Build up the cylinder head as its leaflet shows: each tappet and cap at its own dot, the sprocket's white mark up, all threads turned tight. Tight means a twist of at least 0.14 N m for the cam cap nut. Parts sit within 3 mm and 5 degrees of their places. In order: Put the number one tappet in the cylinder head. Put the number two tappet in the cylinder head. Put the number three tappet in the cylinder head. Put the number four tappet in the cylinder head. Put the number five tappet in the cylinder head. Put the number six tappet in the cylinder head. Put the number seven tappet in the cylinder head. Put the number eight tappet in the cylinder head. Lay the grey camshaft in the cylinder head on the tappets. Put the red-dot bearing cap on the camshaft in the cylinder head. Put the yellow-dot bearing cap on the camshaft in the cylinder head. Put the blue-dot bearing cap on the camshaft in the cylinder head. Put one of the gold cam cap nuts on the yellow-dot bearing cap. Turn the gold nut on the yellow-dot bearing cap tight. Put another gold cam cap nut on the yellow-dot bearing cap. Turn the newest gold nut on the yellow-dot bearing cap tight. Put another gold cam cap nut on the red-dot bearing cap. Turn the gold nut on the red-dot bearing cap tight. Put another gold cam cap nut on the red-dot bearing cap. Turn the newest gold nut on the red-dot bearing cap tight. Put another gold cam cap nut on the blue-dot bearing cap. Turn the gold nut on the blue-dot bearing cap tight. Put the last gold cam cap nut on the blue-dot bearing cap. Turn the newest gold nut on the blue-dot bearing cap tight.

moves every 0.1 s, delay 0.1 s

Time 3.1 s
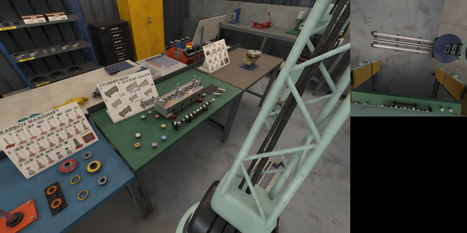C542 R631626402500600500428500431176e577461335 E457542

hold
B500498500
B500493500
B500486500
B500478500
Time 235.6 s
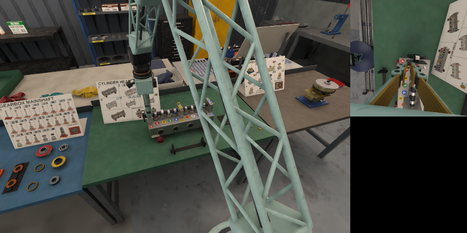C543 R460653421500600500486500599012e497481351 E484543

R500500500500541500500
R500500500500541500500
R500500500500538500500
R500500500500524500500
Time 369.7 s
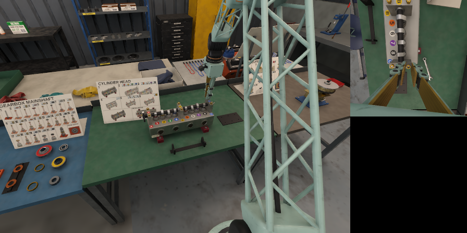C543 R553653463500600501470499595019e550491374 E484543

R500500500499459500500
R500501500500459500500
R500500500500459500500
R500499500500459500500
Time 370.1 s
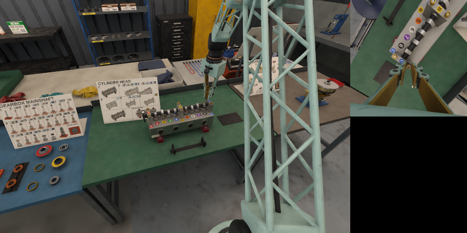C543 R553653463500600500420500560019e550491374 E484543

R500500500500459500500
R500500500500459500500
R500500500500459500500
R500500500500459500500
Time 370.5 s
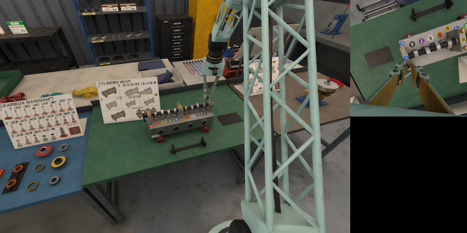C543 R553653463500600500400500502019e550491374 E484543

R500500500500459500500
R500500500500459500500
R500500500500459500500
R500500500500459500500
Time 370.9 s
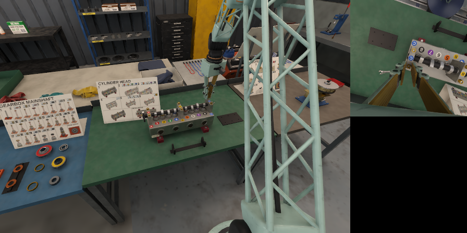C543 R553653463500600500414500450019e550491374 E484543

R500500500500459500500
R500500500500459500500
R500500500500459500500
R500500500500459500500
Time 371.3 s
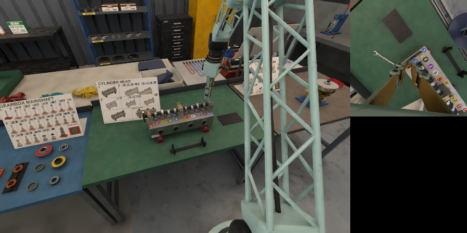C543 R553653463500600500467500406019e551491374 E484543

R500500500500459500500
R500500500500459500500
R500500500500459500500
R500500500500459500500
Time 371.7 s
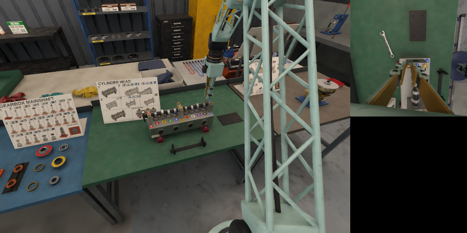C543 R553653463500600500520500402019e551492374 E484543

R500500500500459500500
R500500500500459500500
R500500500500460500481
R500499500500473500500
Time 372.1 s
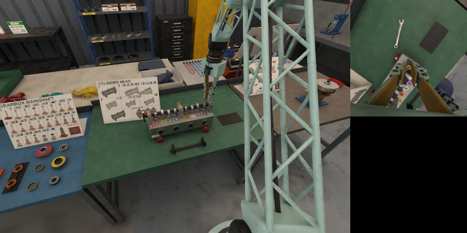C543 R553653463500600500578500438019e550492374 E484543

R500500500500489500500
hold
hold
hold
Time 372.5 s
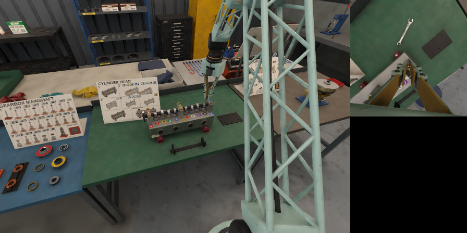C543 R554653463500600500584500446012e550492374 E484543

R500500500500502500500
R500500500500514500500
R500500500500530500500
R500500500500539500500
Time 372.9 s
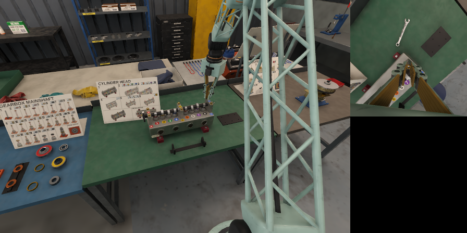C543 R554653463500600500570500428012e550492374 E484543

R500500500500541500500
R500500500500541500500
R500500500500541500500
R500500500500541500500
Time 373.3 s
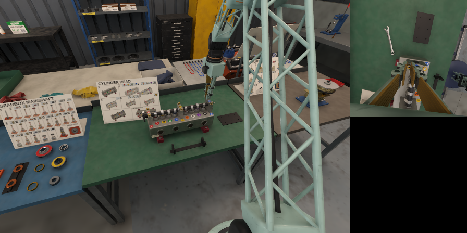C543 R554653463500600500515500401012e551492374 E484543

R500500500500541500500
R500500500500540500500
R500500500500540500500
R500500500500541500500
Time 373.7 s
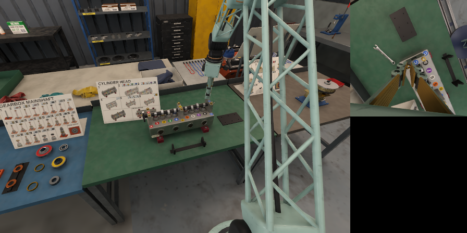C543 R554653463500600500455500410012e551491374 E484543

R500500500500541500500
R500500500500541500500
R500500500500541500500
R500500500500541500500
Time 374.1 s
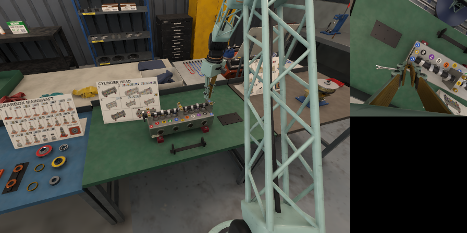C543 R554653463500600500411500454012e551491374 E484543

R500500500500540500500
R500500500500540500500
R500500500500541500500
R500500500500541500500
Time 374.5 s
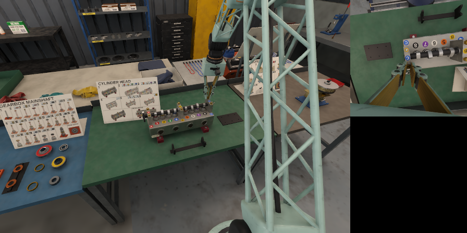C543 R554653463500600500400500506012e551491374 E484543

R500500500500541500500
R500500500500541500500
R500500500500541500500
R500500500500540500500
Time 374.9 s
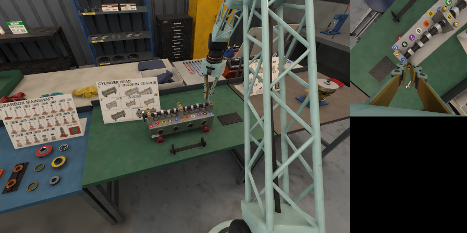C543 R554653463500600500427500569012e550491374 E484543

R500500500500540500500
R500500500500541500500
R500500500500541500500
R500500500500541500500
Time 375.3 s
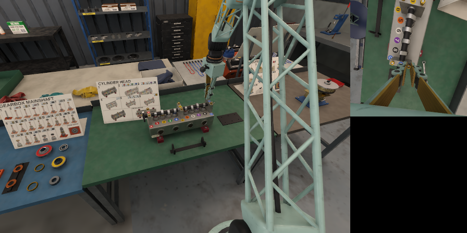C543 R554653463500600500480500598012e550491374 E484543

R500500500500541500500
R500500500500541500500
R500500500500541500500
R500500500500540500500
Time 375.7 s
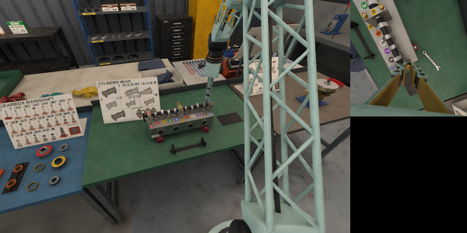C543 R554653463500600500541500591012e550491374 E484543

R500500500500540500500
R500500500500541500500
R500500500500540500500
R500500500500527500500
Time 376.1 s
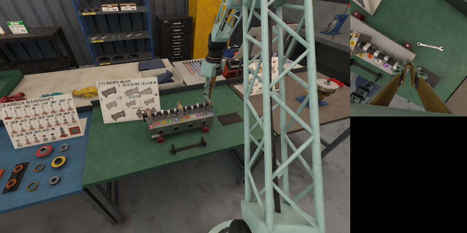C543 R554653463500600500586500552012e550492374 E484543

R500500500500511500500
hold
hold
R500500500500500500510
R500500500500500500507
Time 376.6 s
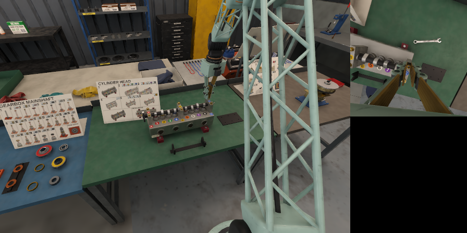C543 R554653463500600500590500543012e550492374 E484543

hold
hold
R500500500500493500500
R500500500500477500500
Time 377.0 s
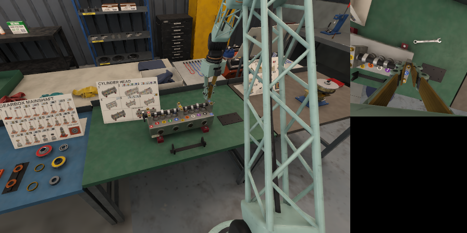C543 R554653463500600500590500544019e550492374 E484543

R500500500500464500500
R500500500500459500500
R500500500500459500500
R500500500500459500500
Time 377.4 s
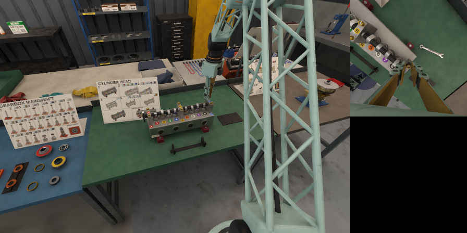C543 R554653463501600500556500583019e550492374 E484543

R500500500500459500500
R500500500500459500500
R500500500500459500500
R500500500500459500500
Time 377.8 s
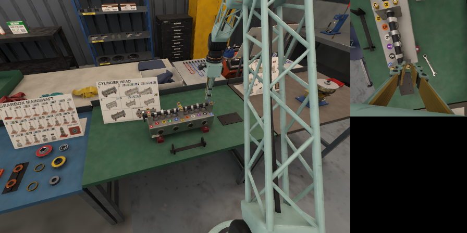C543 R554653463500600500489500599019e550491374 E484543

R500500500500459500500
R500500500499459500500
R500500500499459500500
R500500500500459500500
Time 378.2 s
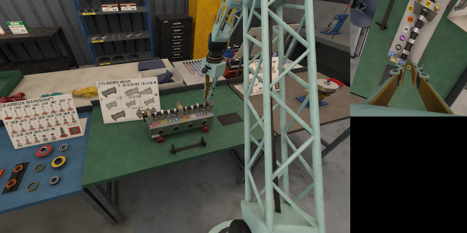C543 R554653463500600500439500579019e550491374 E484543

R500500500500459500500
R500500500500459500500
R500501500500459500500
R500500500500459500500
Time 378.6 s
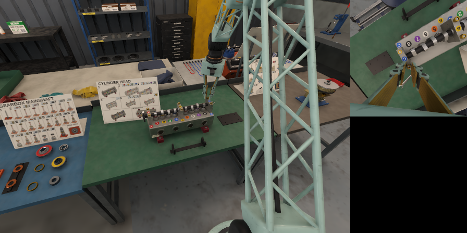C543 R554653463500600500404500529019e550491374 E484543

R500499500500459500500
R500500500500459500500
R500500500500459500500
R500500500500459500500
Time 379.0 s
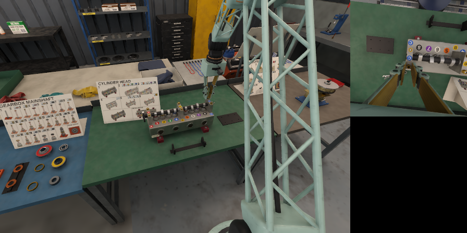C543 R554653463500600500405500467019e550491374 E484543

R500500500500459500500
R500500500500459500500
R500500500500459500500
R500500500500459500500
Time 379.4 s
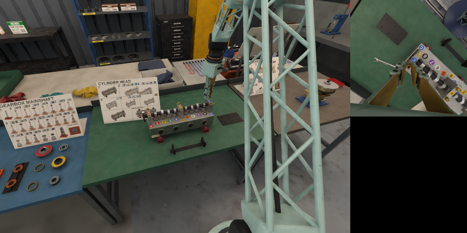C543 R554653463500600500442500418019e551491374 E484543

R500500500500459500500
R500500500500459500500
R500500500500459500500
R500500500500459500500
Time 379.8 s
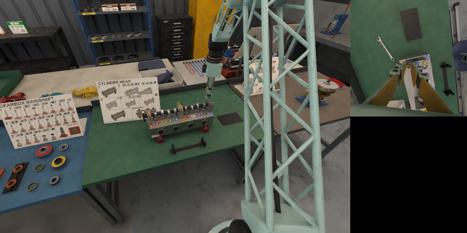C543 R554653463500600500508500400019e551492374 E484543

R500500500500459500500
R500500500500459500500
R500499500500459500500
R500500500500460500481
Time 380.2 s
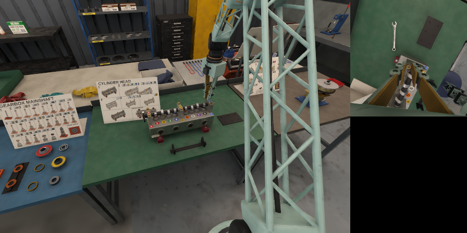C543 R554653463500600500565500424019e550492374 E484543

R500501500500471500500
R500500500500488500500
R500500500500498500500
R500500500
